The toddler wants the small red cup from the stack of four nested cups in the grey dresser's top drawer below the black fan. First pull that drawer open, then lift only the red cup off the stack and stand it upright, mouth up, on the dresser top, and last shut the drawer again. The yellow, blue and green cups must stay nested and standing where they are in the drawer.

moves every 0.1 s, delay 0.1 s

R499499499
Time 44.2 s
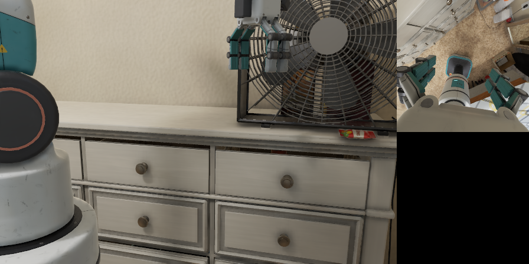C513 R529508440500600500545500411120e429417379

R501501500501499499500
R503506502502496498494
R506512505504493497500
R510519509507490495489
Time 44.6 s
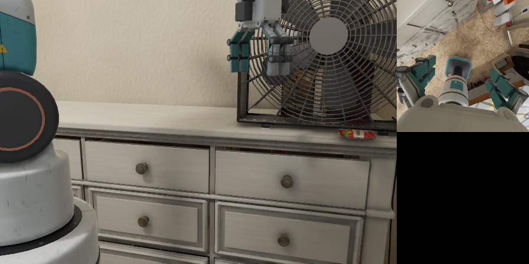C513 R531512441502600503550501413120e430417379

R513524511508487494500
R514526512508486493492
R514525513509486492500
R513525513509486492495
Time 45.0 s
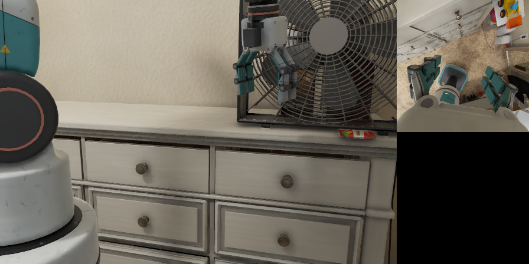C513 R537522446509598515565505424104e433417381

R513526513509486493500
R514526513509486493496
R514526513509486493500
R513526513509486493494
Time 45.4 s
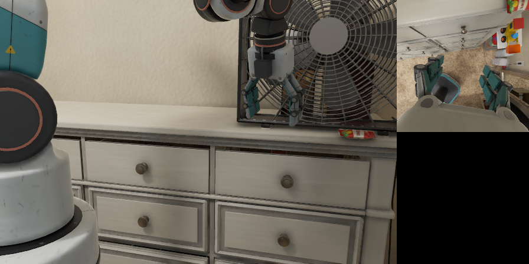C513 R544536454515593533583506444095e444418387

R514529514509486493500
R515534517510487492493
R516538520510488493500
R515541522509490494494
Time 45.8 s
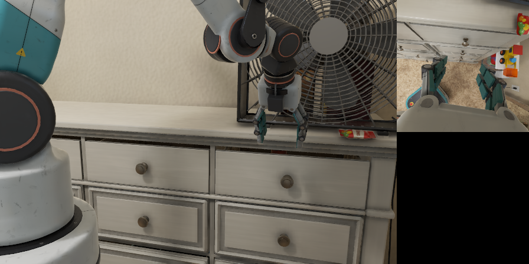C513 R551552462517585549593503463081e462423394

R514542523509493495500
R513542523508495496497
R511537520507496497500
R508529516505498498500
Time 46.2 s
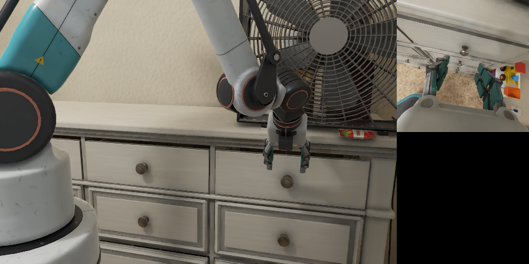C513 R557570471518578560596500471071e479433402

R504519510503499499500
R501510506502500499500
R501504502
R501502501
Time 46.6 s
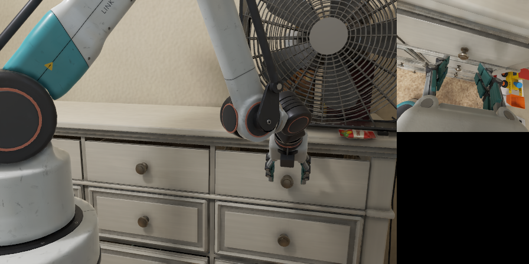C513 R559578476519574564596500472071e490442408

hold
hold
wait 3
R499498498
R499497498
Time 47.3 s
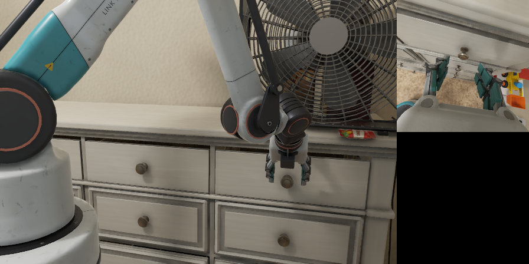C513 R559578476519575564596500472071e490442408

hold
hold
R500500500501500500495
R501505504
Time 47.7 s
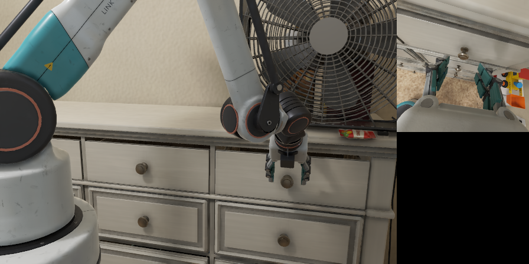C513 R559578476519575564596500472071e490442408

R502511510500500500489
R504518516
R504522519500500500496
R504519517
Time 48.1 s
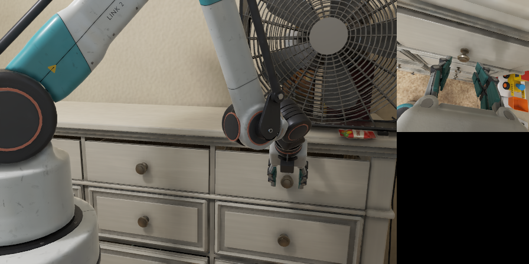C513 R561585482519574564596500472057e495449414

R502513512
R501506505
R500501500
hold
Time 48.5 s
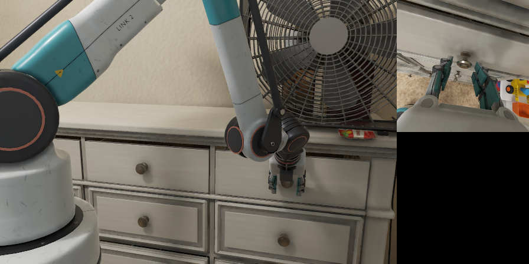C513 R562590486519574564596500472056e498453417

R500498499500499500460
R500498499500499500460
R500499499500500500460
R499499499500501500460
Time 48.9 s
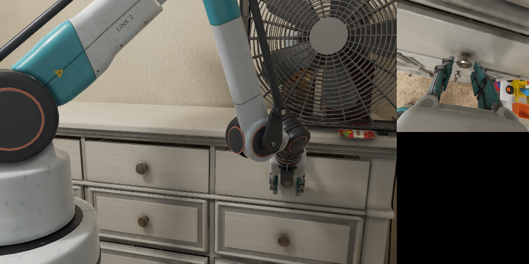C513 R562590486518574564596500473041e498453417

hold
hold
hold
R498498494499500500500
R496498488498500501500
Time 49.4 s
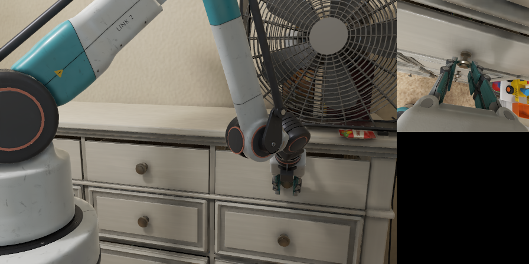C513 R562590486518574564596500473035e497453416

R494498478496500501500
R492498470493500502500
R490497463491500502500
R488498457491500503500
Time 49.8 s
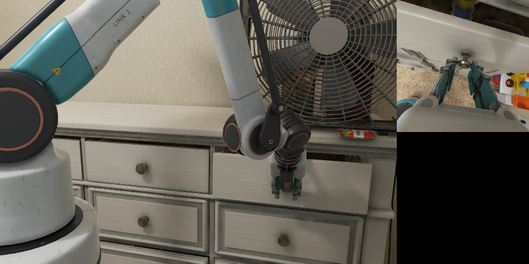C513 R559590476517579559596500473035e496450413

R487498454490501503500
R487498453489501503500
R487498453489500503500
R487498453489500503500
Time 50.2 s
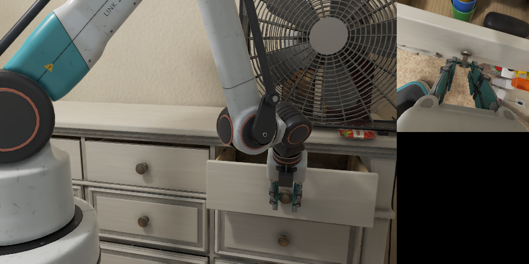C513 R552589454513588546596500473035e492442404

R487498453489500503500
R488498454489500503500
R488498455489500503500
R488499457490500502500
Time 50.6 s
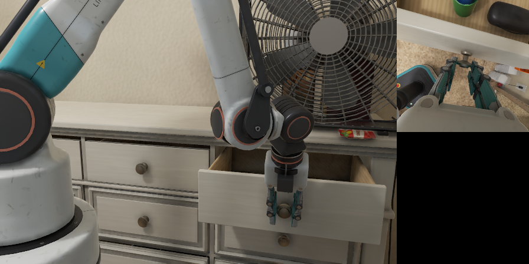C513 R547588434509594532596500473035e488437397

R490499462491500502500
R492499469492501502500
R494499479494501502500
R496500486496500501530
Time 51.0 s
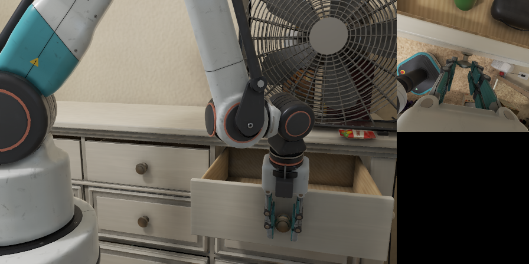C513 R543588421506597522596500473035e486435393

R498500492
hold
hold
R500499501499500500500
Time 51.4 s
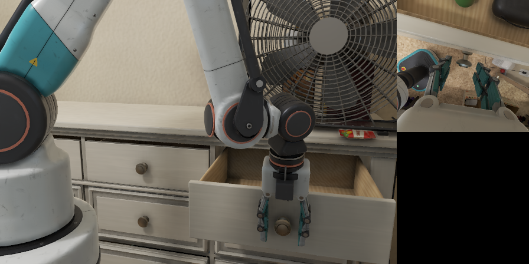C513 R542588418506598521596500473066e486435392

hold
hold
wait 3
R498499500
hold
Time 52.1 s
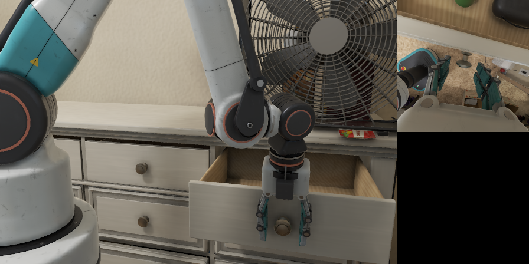C513 R543588419506598520596500473065e486435393

hold
hold
R500491499
R499482498499500500505
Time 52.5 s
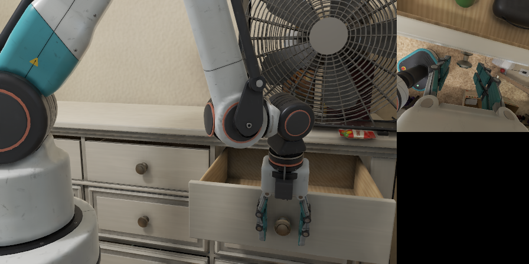C513 R543587419506598520596500473065e484434393

R498471497497500501500
R498462496497500501509
R498455496496500501500
R499453498496500501503
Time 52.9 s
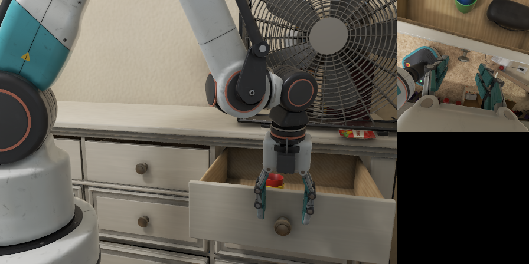C513 R542571417504599515596500473074e468425389

R502456508496501501500
R505463521495501501500
R509478534495500501500
R512492544496500500500
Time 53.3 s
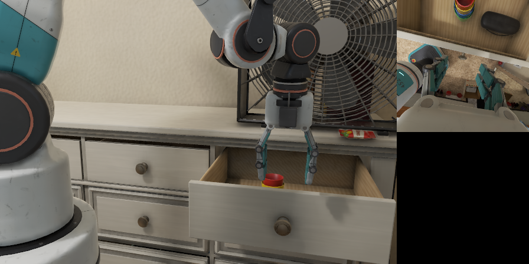C513 R543556424502600508596500472078e458421388

R514500547497500500500
R512502546497500501500
R511501543498500501500
R510501539498500501500
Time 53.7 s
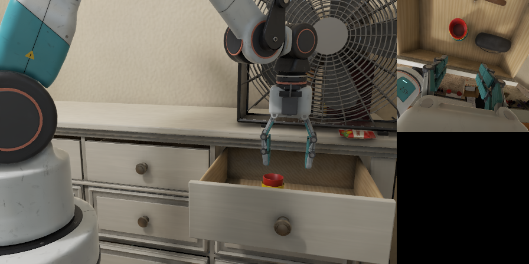C513 R550557447501600502596500472078e467426400

R507500529
R504500518500500500500
R502499507
hold
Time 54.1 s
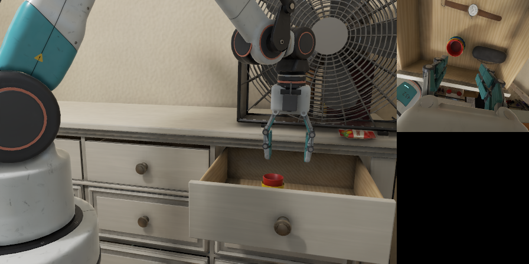C513 R553557456500600500596500472078e470429405

hold
hold
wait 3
R500498498
hold
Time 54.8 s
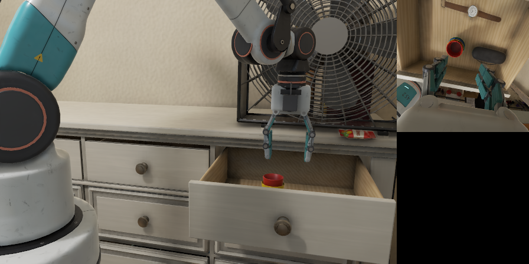C513 R553557456500600500596500472078e470429405

hold
R499499499
hold
R496501503
R492505509
R488508514
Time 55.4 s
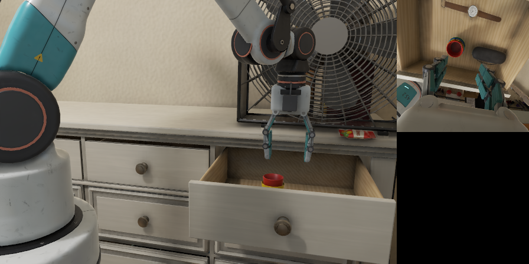C513 R552558457500600500596500472078e470429406

R486511517
R489511513
R494510506500499500497
R497507502
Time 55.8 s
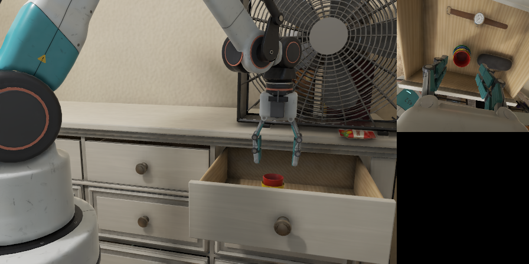C513 R548563463500600500596500472078e471431409

R499503500
R500501499
hold
hold
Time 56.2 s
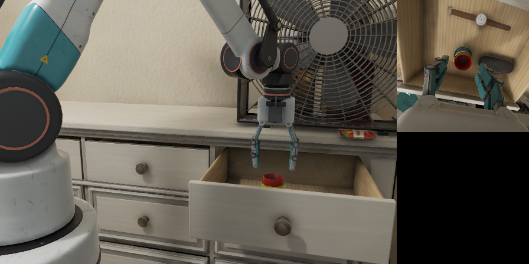C513 R547565464500600500596500473075e472432410

R499499498
hold
hold
R500503500
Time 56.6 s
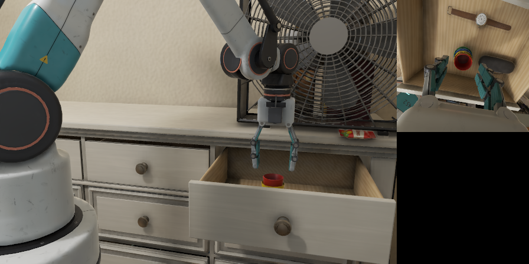C513 R547566464500600500596500473075e472432410

R500509500500500500495
R500514500
R500516500500500500494
R500515500
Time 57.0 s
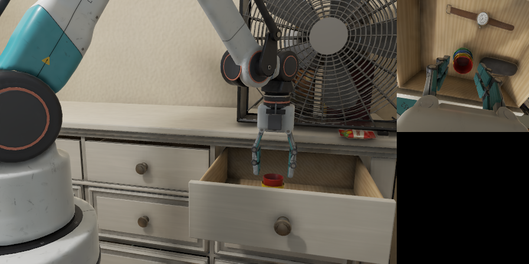C513 R547572465500600500596500473068e476435413

R500510500500500500475
hold
hold
hold
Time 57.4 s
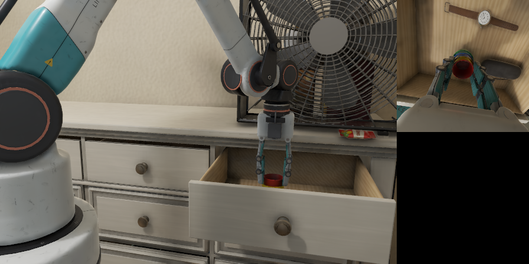C513 R547575465500600500596500473047e477436414

R499497499
hold
R500496499
R500495498
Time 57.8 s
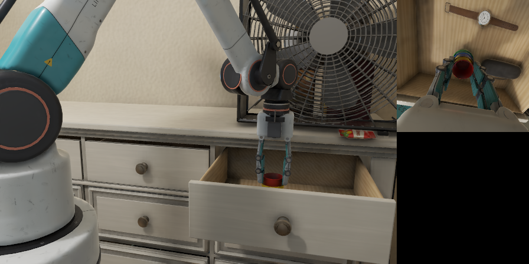C513 R547574465500600500596500473047e477436414

R500494498
R499492499
R499491499
hold
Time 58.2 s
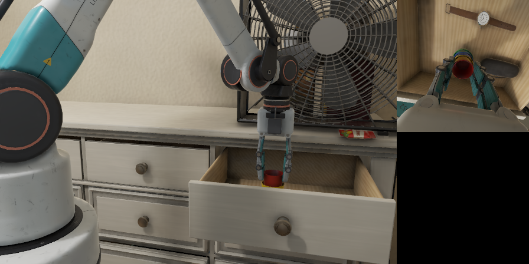C513 R547571465500600500596500473047e476435413

hold
hold
R500491499
R499481499
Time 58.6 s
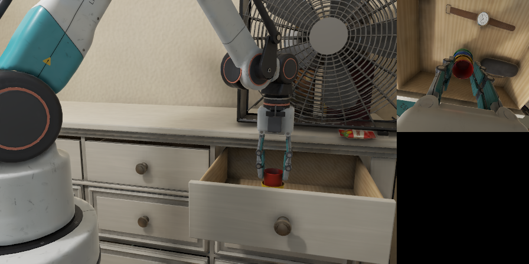C513 R547571465500600500596500473047e475434413

R497469499
R494460500
R487456502
R480455505
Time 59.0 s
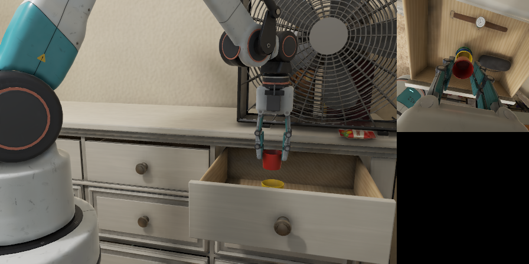C513 R544554466500600500596500473047e465427406

R475457509
R472462514
R468472521
R464482528
